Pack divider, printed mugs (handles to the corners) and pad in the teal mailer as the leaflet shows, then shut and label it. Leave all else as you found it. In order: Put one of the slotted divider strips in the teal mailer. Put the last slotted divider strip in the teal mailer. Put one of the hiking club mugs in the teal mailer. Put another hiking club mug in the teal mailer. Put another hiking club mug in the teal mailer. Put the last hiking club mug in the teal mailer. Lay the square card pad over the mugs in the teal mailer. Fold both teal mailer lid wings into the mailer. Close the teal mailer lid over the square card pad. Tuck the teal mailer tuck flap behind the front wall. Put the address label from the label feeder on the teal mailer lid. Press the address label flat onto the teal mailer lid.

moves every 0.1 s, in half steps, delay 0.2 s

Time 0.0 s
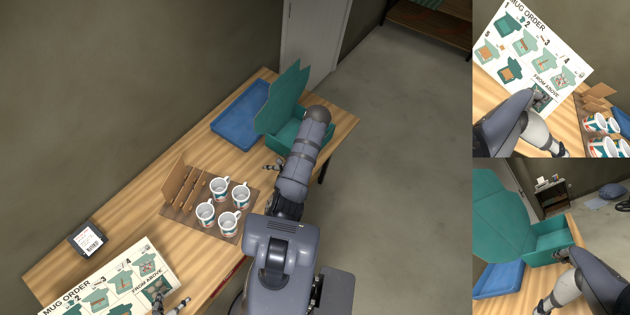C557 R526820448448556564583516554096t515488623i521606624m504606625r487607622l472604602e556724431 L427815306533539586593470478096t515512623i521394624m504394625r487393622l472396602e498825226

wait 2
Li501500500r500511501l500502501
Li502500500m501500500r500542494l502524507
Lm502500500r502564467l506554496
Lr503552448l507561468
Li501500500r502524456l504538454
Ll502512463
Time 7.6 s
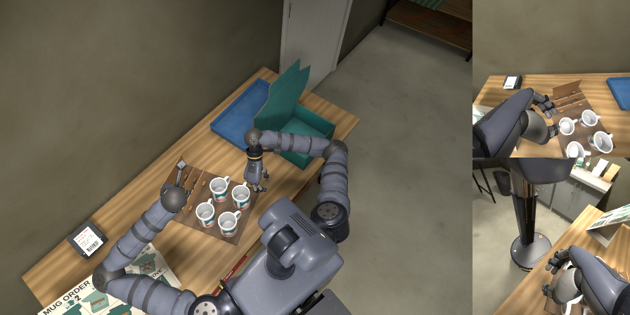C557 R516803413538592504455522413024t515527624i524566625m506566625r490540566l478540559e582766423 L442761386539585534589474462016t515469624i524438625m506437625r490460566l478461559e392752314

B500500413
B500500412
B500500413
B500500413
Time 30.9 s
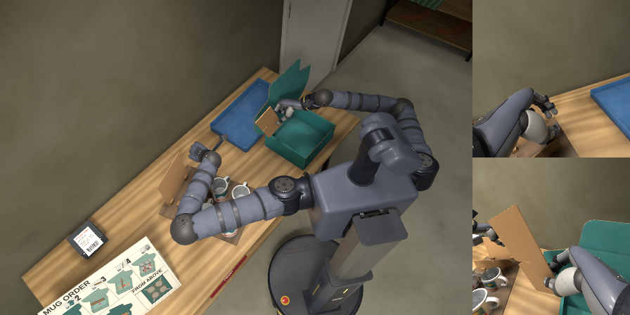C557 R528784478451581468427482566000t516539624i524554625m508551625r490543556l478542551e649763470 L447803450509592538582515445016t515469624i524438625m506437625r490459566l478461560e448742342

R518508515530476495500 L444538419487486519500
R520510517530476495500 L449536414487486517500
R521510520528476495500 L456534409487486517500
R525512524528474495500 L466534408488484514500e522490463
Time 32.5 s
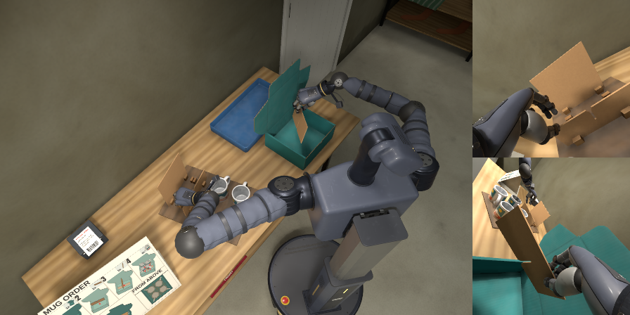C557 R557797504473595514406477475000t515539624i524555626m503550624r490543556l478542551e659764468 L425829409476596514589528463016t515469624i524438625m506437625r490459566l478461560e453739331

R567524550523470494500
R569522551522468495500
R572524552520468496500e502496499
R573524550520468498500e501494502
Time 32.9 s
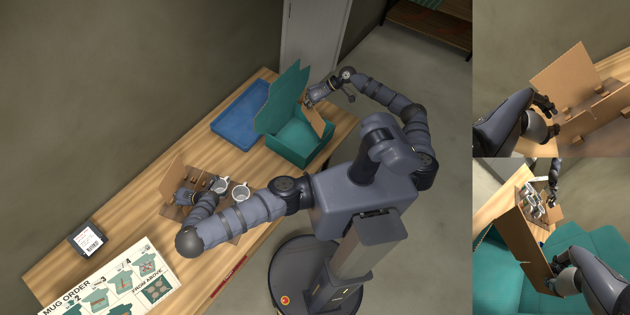C557 R571802516472593525413487452000t515539624i524554625m505550625r490543556l478542551e662767466 L425829409476596514589528463016t515469624i524438625m506437625r490459566l478461560e453739331

R577522549520468498500e497494503
R572520542516470497500
R559516531512476498500 L500500500
R538512519508484498500t499516494m501491495
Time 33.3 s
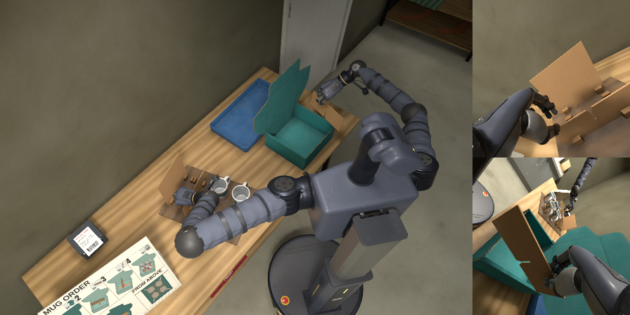C557 R587807526467589530427496432000t515539624i524554625m505550625r490543556l478542551e662766466 L425829409476596514589528463016t515469624i524438625m506437625r490459566l478461560e453739331

hold
R503500501501498497500
hold
hold
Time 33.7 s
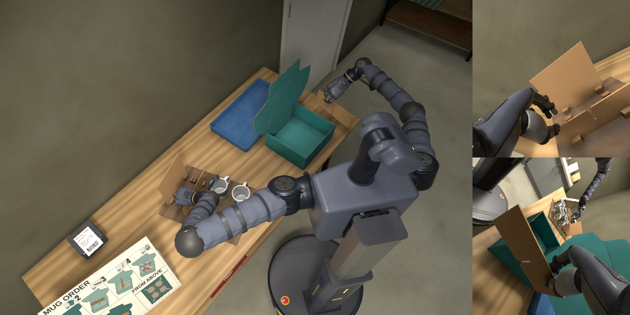C557 R593809530465588531434500425000t516539624i524554625m508550625r490543556l478542551e660766467 L425829410476596514589528463016t515469624i524438625m506437625r490459566l478461560e453739331

L500518500
L500536500
L498540501
L498534501
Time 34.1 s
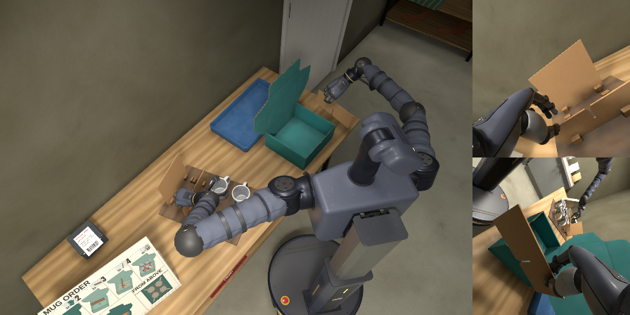C557 R593809530465588531434501424000t516539624i524554625m508550625r490543556l478542551e660766467 L425832409476596514589528463016t515469624i524438625m506437625r490459566l478461560e453739332

L500530500
Rt497516494m497490494 L502528499
L502518499
hold
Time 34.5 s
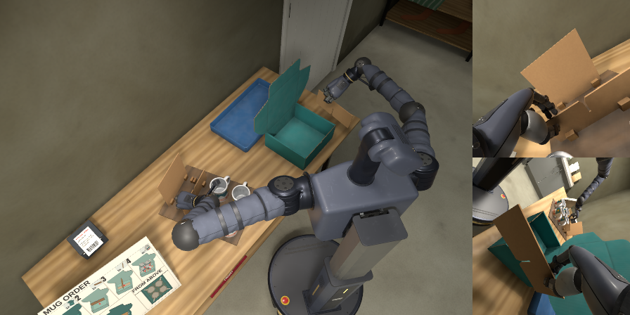C557 R593809530465588531434501425000t516539624i524554625m508550625r490543556l478542551e660766467 L425839410476596514589528463016t515469624i524438625m506437625r490459566l478461560e450742337

Rm499491495
hold
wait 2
Lt500495500i500505500m500505500
hold
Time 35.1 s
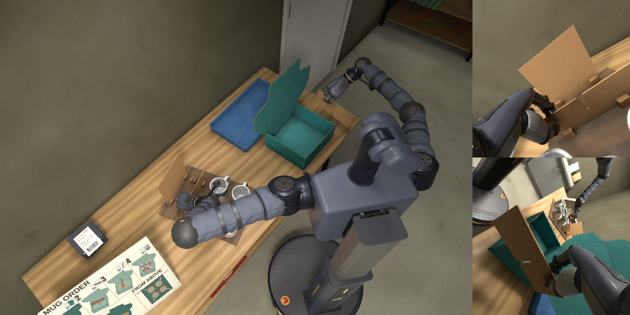C557 R593809530465588531434501425000t515539624i524554625m506550625r490543556l478542551e660766467 L425841410476596514589528463016t515469624i524438625m506437625r490459566l478461560e449743339

Li500506500m500505500
Lt500496500i500506500m500505500
Lt500496500i500506500m500505500
Lt500496500i500506500m500505500
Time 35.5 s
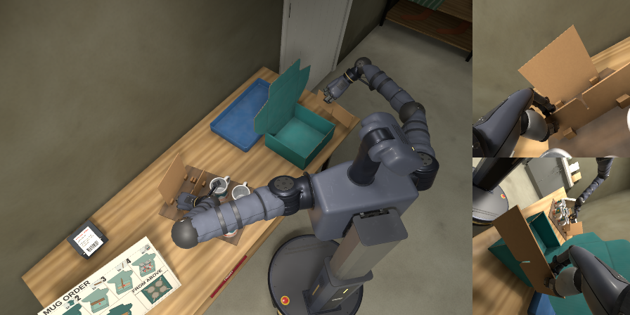C557 R593809530465588531434501425000t515539624i524554625m506550625r490543556l478542551e660766467 L425841410476596514589528463006t515464624i524443626m506443625r490459566l478461560e449743339

Lt500499499i499502499m500501499
Lt500493497i498504498m500502498r500500499l500500499
Lt501486495i498507496m500504497r500500497l501500497
Lt503480493i499506497m500507497
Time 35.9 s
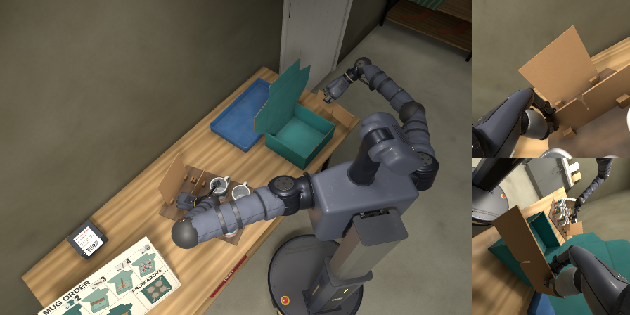C557 R593809530465588531434501425000t515539624i524554625m506550625r490543556l478542551e660766467 L425840410476596514589528463002t515464625i524448626m506447625r490459566l478461559e449743339

L498492501m500506497r500500497
L500476500t502483494i498508497m499507497r500500497l501499498
L500458500i497509496m499508496l501500498
L502442499r500500497l500500498
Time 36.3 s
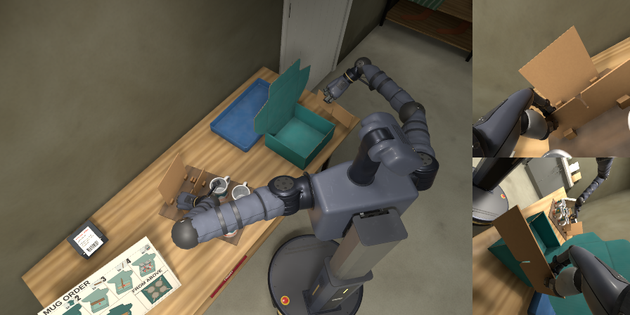C557 R593809530465588531434501425000t515539624i524554625m506550625r490543556l478542551e660766467 L425840410476596514589528463000t515461624i524448626m507447625r490459563l479461557e449743339

L507432515493500498500t502484494l500500498
L519430538483500493500r500499497l500500498
R501500502 L534432560477504488500
L548436575477506487500r500499498l500499498
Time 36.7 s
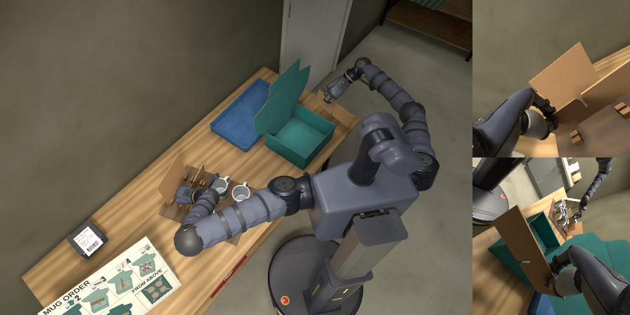C557 R593809530465588531434501425000t515539624i524554625m506550625r490543556l478542551e660766467 L425828410476596512589527462000t515461624i523448625m507448624r490460560l479460554e453739332

L558440580479510486500
L563444578479514488500
L568446574479518488500i499508497r499499499l500499499
L575450568479522488500
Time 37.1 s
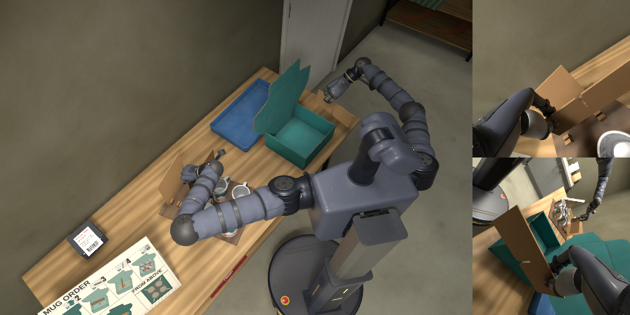C557 R593809530465588531434501425000t515539624i524554625m506550625r490543556l478542551e660766467 L437813427486599495588510454000t515461624i523448625m507448624r490458557l478459552e449741340

L581456562481526487500
L588464556480530485500
L594472549483530487500
L600480543486530488500
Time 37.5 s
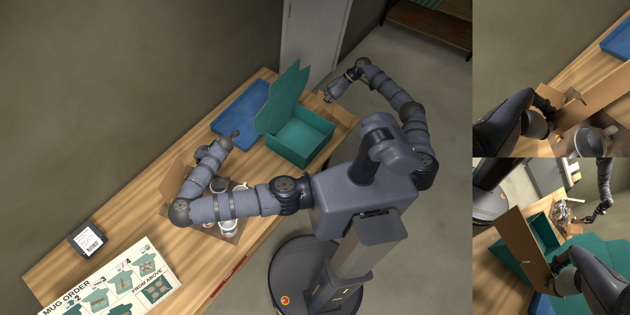C557 R593809530465588531434501425000t515539624i524554625m506550625r490543556l478542551e660765467 L454803440493598482579494439000t515461624i524448626m507448624r490458556l478459551e444746357

L605488537487528487500e499508589
L607494537492526488500e506504589
L605498539495522491500e515506598
L606504541498516492500e520514601
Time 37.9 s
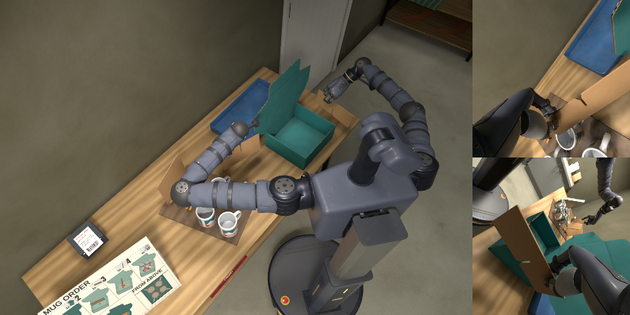C557 R593809530465588531434501425000t515539624i524554625m506550625r490543556l478542551e660766467 L476799449497596473563481425000t515461624i524448626m507448624r490458556l478459551e443749376

L605506544500510494500e530514606
L602508547503508495500m499509496r500499499e538516603
L599510552505504496500e546514603
L600510554507500496500e553516598
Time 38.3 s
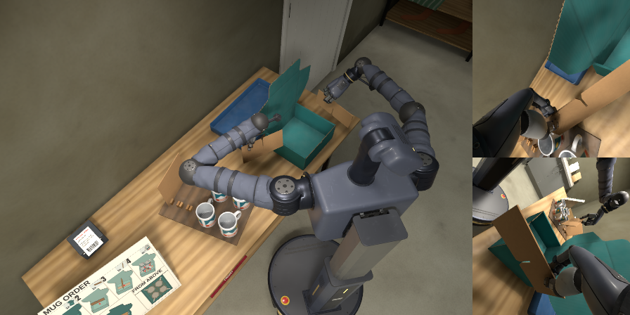C557 R593809530465588531434501425000t515539624i524554625m506550625r490543556l478542551e660766467 L499800458499596472553477418000t515461624i524448626m507448624r490458556l478459551e448751398

L596510555508496498500e560514594
L595510559510494499500e570514591
L594512562512490498500e577508587
Rt497515494 L590512563515486499500e579490580
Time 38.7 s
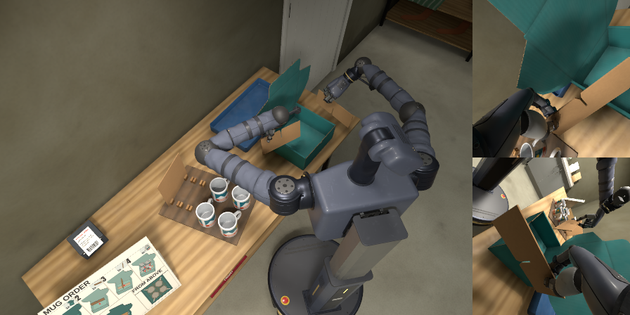C557 R593809530465588531434501425000t515539624i524554625m506550625r490543556l478542551e660765467 L520802470501597476553480418000t516461624i524448626m507448625r490457556l478459551e459754419

L586510563517482501500e582492570
L581510560519478500500e583498561
L567514550521476501500e577490550
L548516537524472503500e565488538
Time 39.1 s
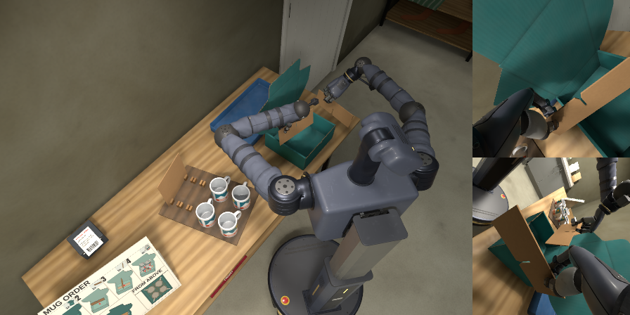C557 R593808530465588531434501425000t515539624i524554625m506550625r490543556l478542551e660766467 L539805483503599487562488423000t516461624i524448626m507448625r490457556l478459551e477754437

L529516524521476501500e543486524
L511524509e523494512
L500520500t502484494i498507497m498509495e508496504
L497510499502500499500
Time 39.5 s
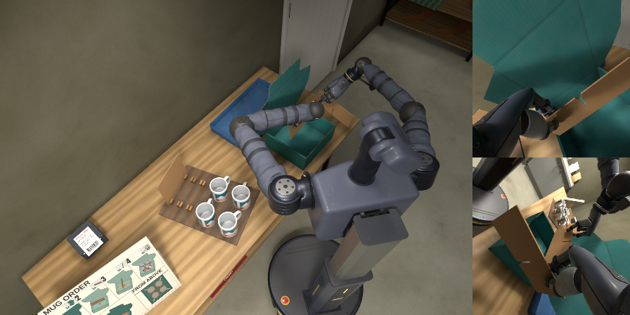C557 R594809530465588531434501425000t515539624i524554625m506550625r490543556l478542551e660765467 L549809491502600502575500434000t516461624i524448626m507448625r490457556l478459551e491752445

hold
hold
hold
L501512497501504508500
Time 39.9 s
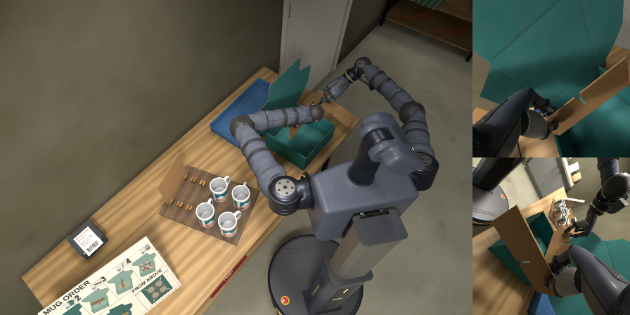C557 R593809530465588531434501424000t515539624i524554625m506550625r490543556l478542551e660766467 L548811491502600503575500434000t516461624i524448625m506448624r490457556l478459551e491751446

L501528497502506514500
L501546497505506515500
L502558499506506513500
L502566499502504508500e516528503
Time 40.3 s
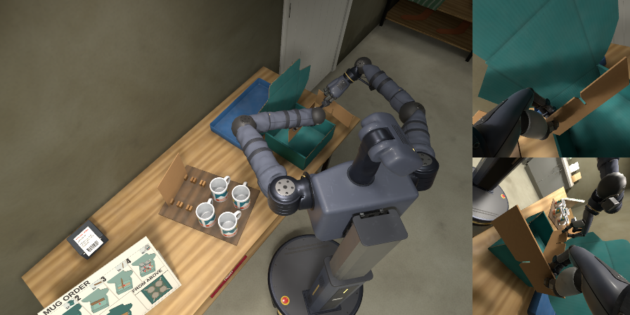C557 R593809530465588531434501425000t515539624i524554625m506550625r490543556l478542551e660766467 L548815491496600504573506432000t516461624i524448625m506448624r490457556l478459551e493753446

L499570498e515530501
L499572498
L499570498
L500562500
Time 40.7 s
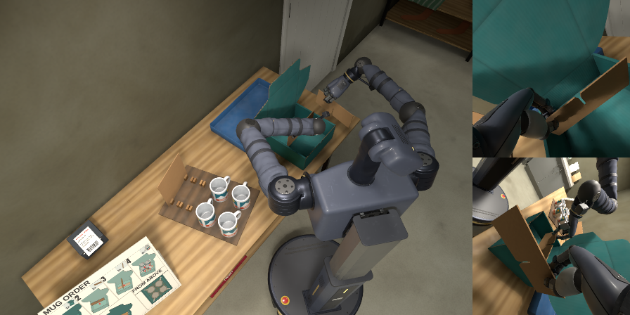C557 R593809530465588531434501425000t515539624i524554625m506550625r490543556l478542551e660766467 L548829491491599506571510430000t516461624i524448625m506448624r490457556l478459551e497759447

L500550500
L500534500
R497500497 L499518498
R483500493500498500500
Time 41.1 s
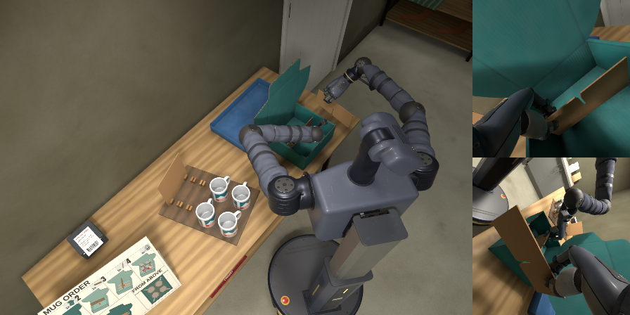C557 R593809530465588531434501425000t515539624i524554625m506550625r490543556l478542551e660766467 L548842491491599506571510431000t516461624i524448625m506448624r490457556l478459551e499767446

R466500486500496500500 L499504498
R446500477499494498500 L498504501500500500500
R432500472499492498500
R427500471499490498500e465496509
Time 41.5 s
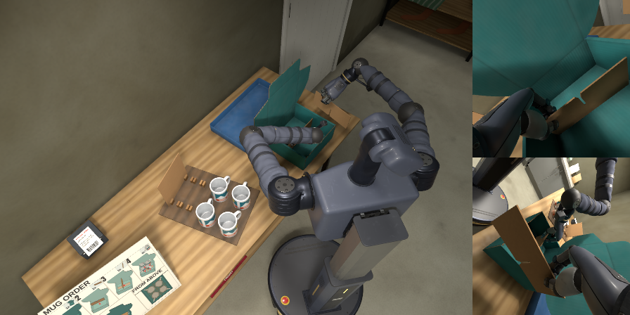C557 R589809528464588530436501423000t515539624i524554625m506550625r490543556l478542551e659766467 L548843491491599507571511431000t516461624i524448625m506449624r490457556l478459551e499768446

R427500469499490498500
R427498469502490499500
R427502469500492500500 L499504498
R427500471499492498500
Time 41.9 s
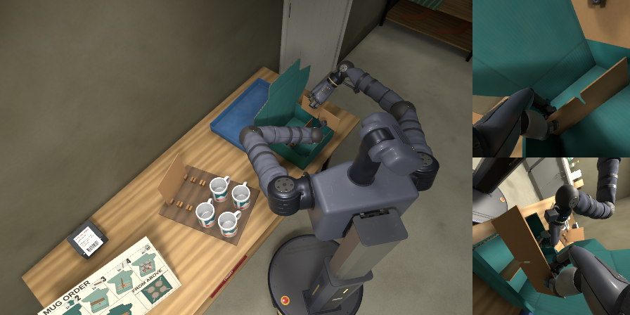C557 R573809521464589528441502419000t515539624i524554625m506550625r490543556l478542551e651766469 L548842491491599507571511430000t516461624i524448625m506449624r490457556l478459551e499768446

R429502470499492498500
R439506474499492498500
R451514478500494500500e465500503
R471526488500496500500
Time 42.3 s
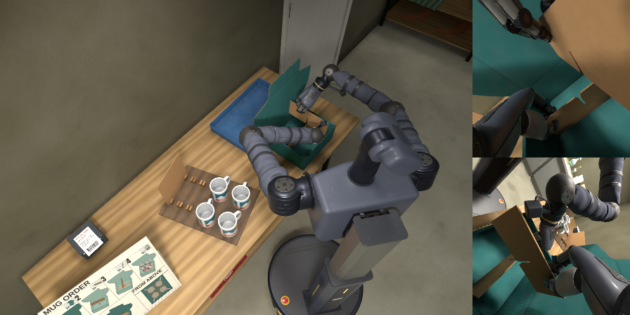C557 R559809515463589526446502416000t515539624i524554625m506550625r490543556l478542551e642767470 L548842491491599507571511430000t516461624i524448625m506449624r490457556l478459551e499768446

R488534495
R497534499
R498526501
R498514501
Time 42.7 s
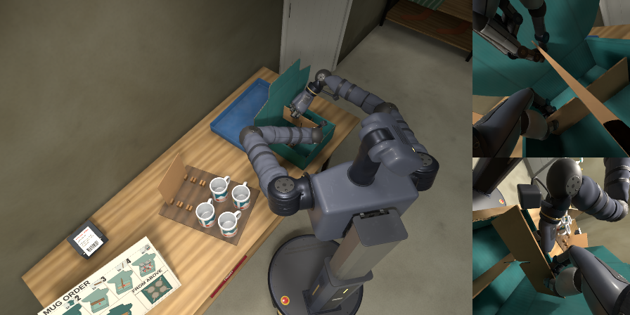C557 R552815512463590524449502414000t515539624i524554625m506550625r490543556l478542551e636768470 L548843491491599507571511430000t516461624i524448625m506449624r490457556l478459551e499768446

hold
hold
hold
R502506499502500499500
R500512500
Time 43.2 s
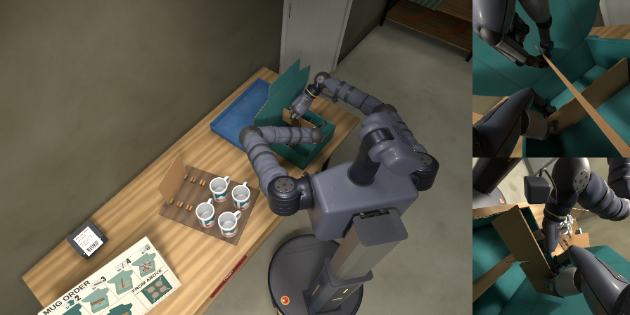C557 R552817512463590524449502414000t515539624i524554625m506550625r490543556l478542551e635770470 L548842491491599507571511430000t516461624i524448625m506449624r490457556l478459551e499768446

R501520502
R501526502
R500532500
R500532500
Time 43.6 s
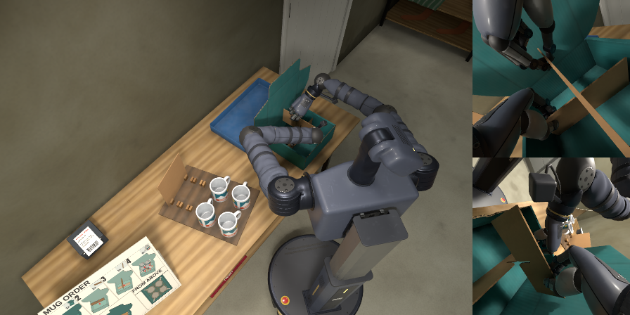C557 R552819512463589525449503414000t515539624i524554625m506550625r490543556l478542551e635771469 L548842491491599507571511430000t516461624i524448625m506449624r490457556l478459551e499768446

R500532500
R500532500
R500532500
R500532500
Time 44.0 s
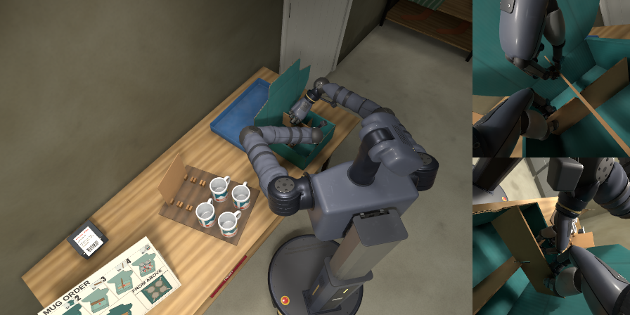C557 R552827512463590525449503414000t515539624i524554625m506550625r490543556l478542551e634774468 L548842491491599507571511430000t516461624i524448625m506449624r490457556l478459551e499768446

R498532501
R498534501
R500534500
R500532500e492504496
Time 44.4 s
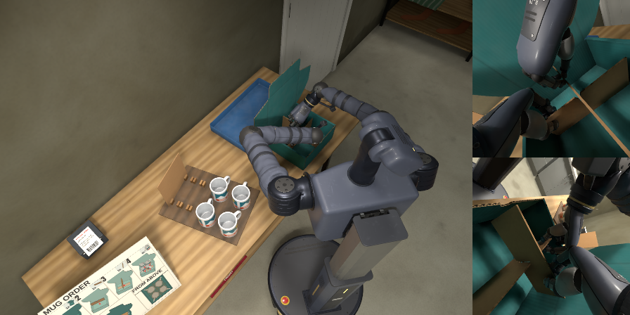C557 R552833512463589525449503414000t515539624i524554625m506550625r490543556l478542551e632777467 L548842491491599507571511430000t516461624i524448625m506449624r490457556l478459551e499768446

R500526500
R501520502
R501514502
R500510500
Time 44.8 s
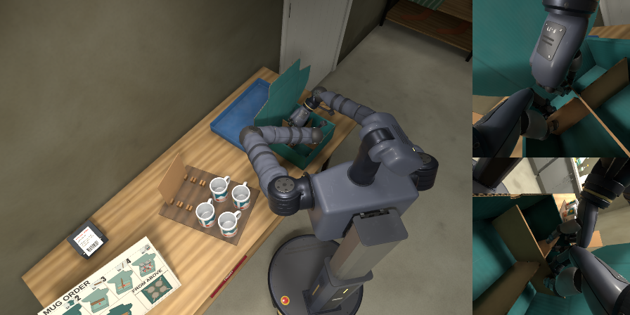C557 R552840512463589525449503414000t515539624i524554625m506550625r490543556l478542551e630779466 L548842491491599507571511430000t516461624i524448625m506449624r490457556l478459551e499768446

Rt497514495i498494497
R500502500 Lt501484494m499509494
hold
hold
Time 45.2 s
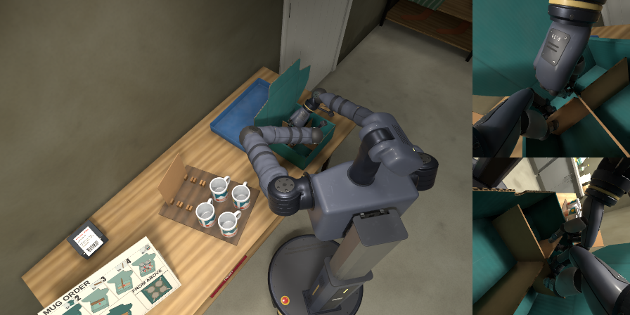C557 R552842512463589525449503414000t515539624i524553625m506550625r490543556l478542551e629780466 L548842491491599507571511430000t516461624i524448625m506449624r490457556l478459551e499768446

Rt498511496i499495498m499494496 Lt501488496i498505499m500507497
R500500500t499504499i500498500m500498499 L499502498t500496499i499502500m500502499
R500498500t500499500i500501500m500501500 L500500500t500501500i500499500m500499500
R500496500t500498500i500502500m500502500 L498498501t500502500i501497500m500498500
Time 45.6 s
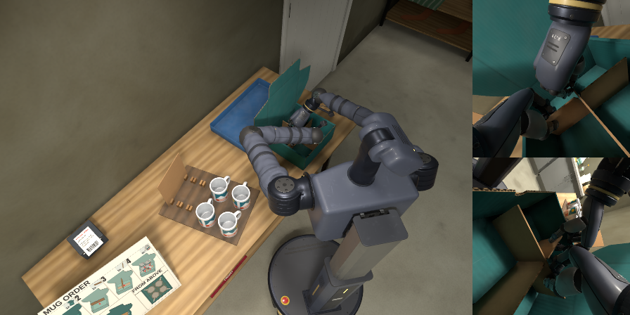C557 R552842512463589525449503414000t515538624i523554625m506550625r490543556l478542551e629780466 L548842491491599507571511430000t515461624i524447626m506448624r490457556l478459551e499768446

R500484500t500497500i500503500m500503500 L498488501t500503500i500497499m500497500e497484503
R500470500t500496500i500504500m500504500 L499472498t500504500i500495500m500496500
R501452502500504500500t500494500i500507500m500510500r500500503l501498503 L499452498499500498500t500512500i500487500m500488501r500502504l500500503
R506438504499508503500t500496500i500505500r500499504l500499503 L496438495498502492500t500519500i500480500m500480501r500501504l500501503
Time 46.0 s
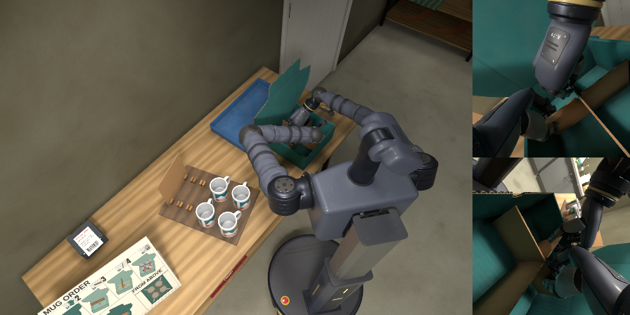C557 R552840512463590525449503414004t515536625i524556625m506553625r490543556l478542551e630779466 L548841491491599507571511430004t515464624i524445625m506445624r490457556l478459551e499767446

R527440519496518508500r500498507l501498505 L489428478496502482500t500525500i500475500m500475501r500502507l501502506
R553452533493528511500r500499504l500499503 L476428459495502472500t500527500i499473500m501472501r500500504l501501504e415462467
R573460544489534512500i500501500r500501504 L457442440496502468500t500524500i499477500m501474500r500500504l500500503e394466446
R583460549487534513500r500500502l500500502 L443460428498502467500i500484500r500500502l500500502
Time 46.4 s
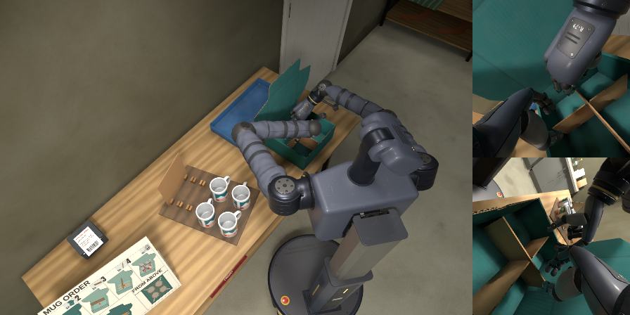C557 R556828515463589527440500420016t515531625i524562625m506562625r490541561l478540555e637776467 L547827488501600505571503430049t515486625i524421626m506422625r490459561l478460556e492761445

R586462545488534514500r500500502e573494491 L427482425498498469500i500492499r500500502
R583462542488534514500 L416498429497496472500
R575466537485532513500r500500501l501500502 L410512437498496475500r500500501l501500501
R567468533483532514500r500499501 L407518446502494480500r500501501
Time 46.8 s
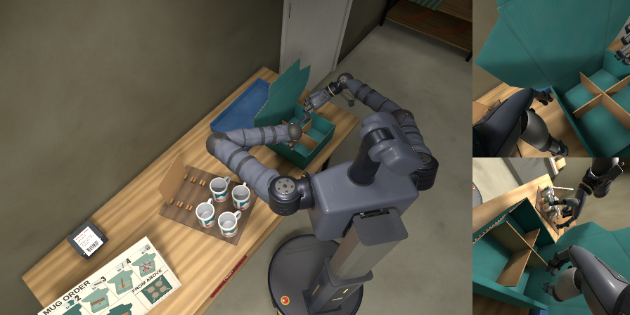C557 R574820525461588529423487438017t515531625i524563625m506563625r490541564l478540558e653775466 L534820473524597503570486430090t515506625i524401626m507401625r490459564l478460558e469756430

R558472529482530516500 L403522454503494484500e435492372
R550478524482530516500r500499501 L402522458502494487500r500501501l500501501e448486372
R542484520480530515500 L402522463503492491500e460484376
R538486519480528515500 L400520463506492492500
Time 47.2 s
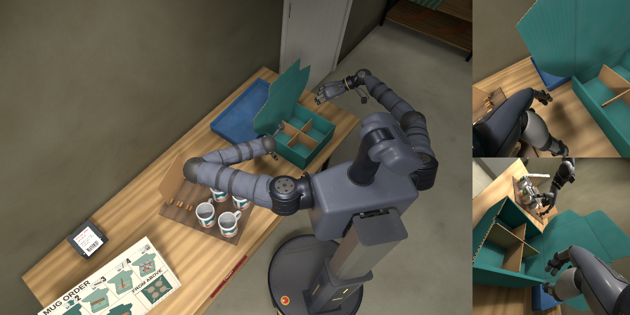C557 R587813532458587527413471460017t515531625i524563625m506563625r490540566l479539559e663775463 L514824462537593506570477432090t515506625i524400625m507401625r490460566l479460559e450756402

R533490519480528515500 L399516461506492494500
R528492516478526516500 L400510459506492498500
R526492515478526516500 L404504456507492502500
R521494514478526516500 L405496453509492503500
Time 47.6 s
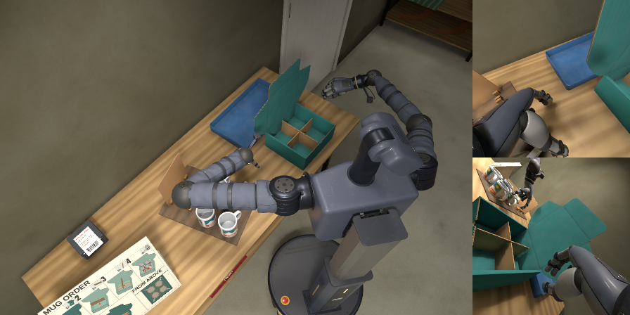C557 R595810536454586523411457484017t515531625i524563625m506563625r490540566l479539560e669777460 L493828455542590512572475435090t515506625i524400625m507401625r490460566l478461560e443752376

R519496513478526516500e519504487 L411488445512494505500
R519494513478526516500 L418480436513496506500
R514492510481522513500 L433476429511498509500e534470392
R511494507486516509500 L445476428513498513500
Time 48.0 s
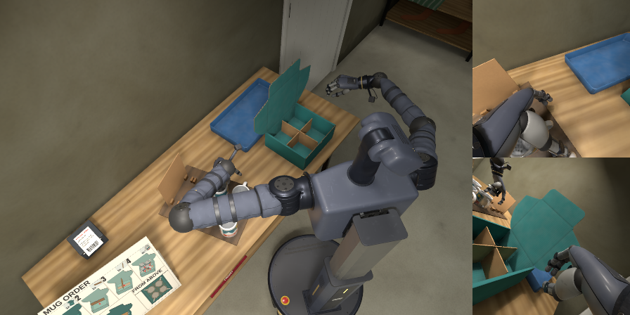C557 R599809538449584519416447506017t515531625i524563625m506563625r490540566l479539560e672778458 L475827446539590519575481437090t515506625i524400625m507401625r490460566l478461560e445747353

R506496504493508504500 L459490438514500517500
L475508449512502517500
L489520474508502512500
R498500501 L498524492
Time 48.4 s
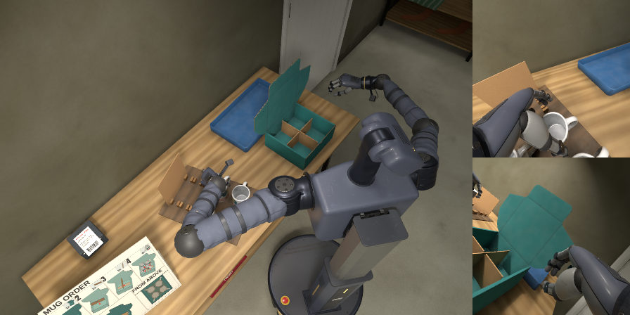C557 R601808540445582516421443522017t515531625i524563625m506563625r490540566l479539560e674778456 L462823431530591528577494437090t515506625i524400625m507401625r490460566l478461560e453741332

L500516500
L500506500
hold
hold
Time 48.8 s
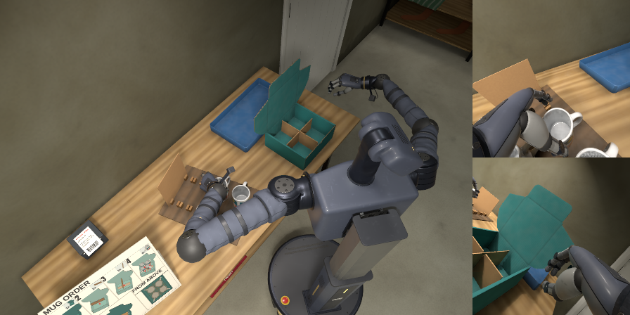C557 R601808540445582516421443522017t515531625i524563625m506563625r490540566l479539560e674778456 L461827428526591531577500436090t515506625i524400625m507401625r490460566l478461560e454743328

L497522505500502500500
L497544509500504500500
L496552508
L499544503500502500500
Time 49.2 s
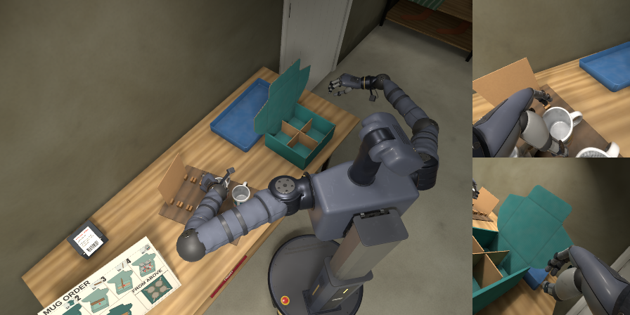C557 R601808540445582516421443522017t515531625i524563625m506563625r490540566l479539560e674778456 L461830429526591531576500435090t515506625i524400625m507401625r490460566l478461560e454743330

L502526499
hold
hold
L500500500
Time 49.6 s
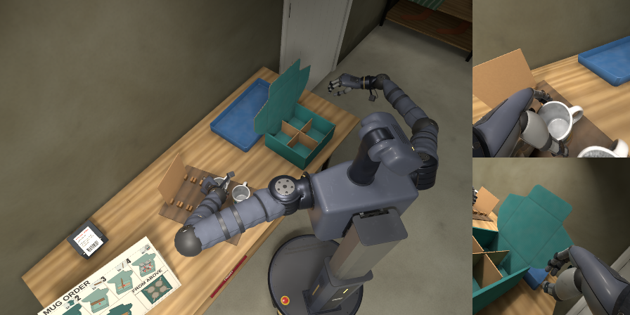C557 R601808540445582516421443522017t515531625i524563625m506563625r490540566l479539560e674778456 L460838429527591531575500434090t515506625i524400625m507401625r490460566l478461560e451747334

Lt500497500i500505500m500505500
Lt500496500i500506500
Lt500496500i500505500m500505500
Lt500497500i500505500m500505500
